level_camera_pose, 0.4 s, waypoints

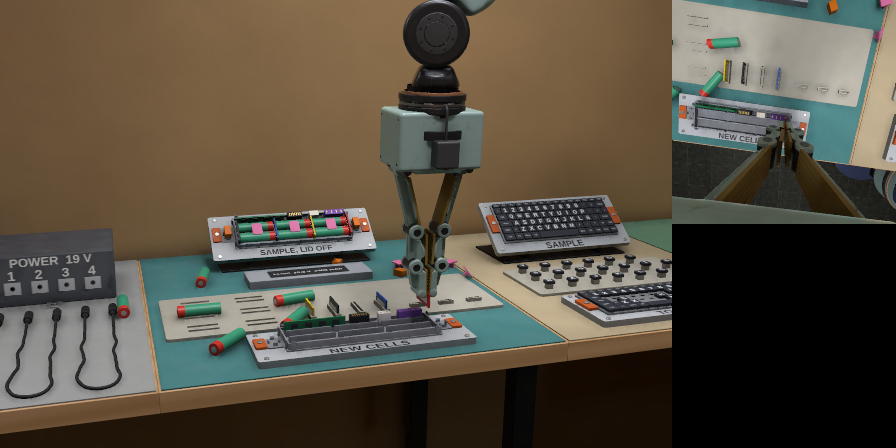R 124 341 1059, -1 100 2, 96 1 28, 2. Base. Camera 421, 0 24 97, 100 0 0
R531585515499600502596501528002 B500500500

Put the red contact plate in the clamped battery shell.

R534588512500600500596500528000
